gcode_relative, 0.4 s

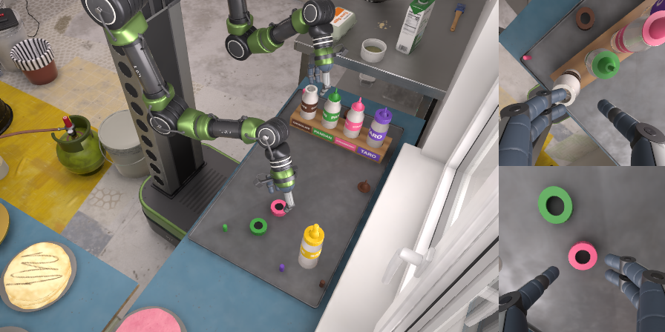R 548 -167 72, 0 0 -100, -87 50 0, 61, tips 0 -39 145, 12 39 147, -12 38 147. L 450 193 209, 0 0 -100, 80 -60 0, 42, tips 0 30 146, 12 -29 147, -12 -28 146. Base. Camera 885 -777 1137, -36 49 -79, 81 59 -1

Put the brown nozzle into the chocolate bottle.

T1 G91 G1 X0.0 Y0.0 Z0.0 A0.0 B0.0 C0.0 S61.4
T2 G91 G1 X78.9 Y-36.6 Z-8.4 A0.1 B-0.2 C-3.3 S42.0
